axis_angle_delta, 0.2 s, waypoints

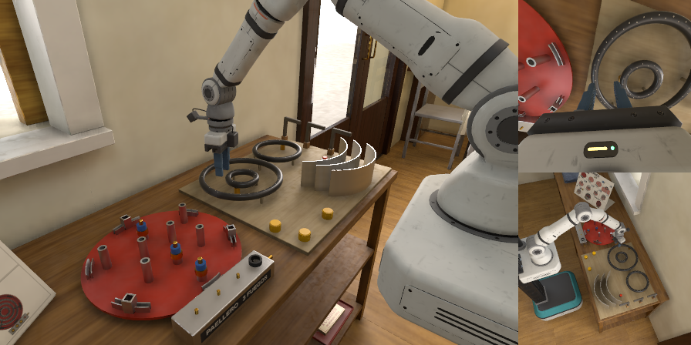R 673 -23 116, 0 1 -100, 30 -95 -1, 34. Base. Camera 96 593 535, 52 -72 -46, -81 -59 0

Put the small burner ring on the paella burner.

position: -0.5 -4.3 0.0; rotation: -0.47 0.34 -0.81 1.2
